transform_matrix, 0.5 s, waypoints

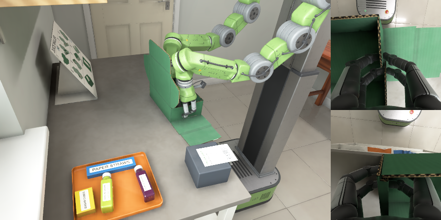R 504 -99 866, 1 0 -100, -12 99 0, 6, tips 18 -13 128, 18 9 128, -18 9 127, -18 -13 128. L 511 135 893, -13 -1 -99, -3 100 0, 0, tips 19 -1 143, 18 -15 141, -18 -7 139, -18 7 140. Base. Camera 874 871 1506, -27 -76 -59, -95 32 3
right matrix: -0.992 -0.123 0.008 0.504 -0.123 0.992 0.003 -0.099 -0.008 0.002 -1.000 0.866; gripper: 0.006; thumb: 0.018 -0.013 0.128; index: 0.018 0.009 0.128; middle: -0.018 0.009 0.127; ring: -0.018 -0.013 0.128
left matrix: -0.991 -0.032 -0.133 0.511 -0.031 0.999 -0.008 0.135 0.133 -0.004 -0.991 0.893; gripper: 0.000; thumb: 0.019 -0.001 0.143; index: 0.018 -0.015 0.141; middle: -0.018 -0.007 0.139; ring: -0.018 0.007 0.140
base: 0.000 0.000 0.000

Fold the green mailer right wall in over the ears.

right matrix: -0.992 -0.126 0.001 0.503 -0.126 0.992 0.002 -0.098 -0.002 0.002 -1.000 0.861; thumb: 0.018 -0.012 0.129; index: 0.017 0.010 0.129; middle: -0.019 0.009 0.128; ring: -0.019 -0.011 0.128
left matrix: -0.990 -0.030 -0.138 0.510 -0.030 1.000 -0.006 0.136 0.139 -0.002 -0.990 0.888; thumb: 0.020 -0.013 0.136; index: 0.018 0.000 0.136; middle: -0.018 0.002 0.135; ring: -0.018 -0.003 0.135
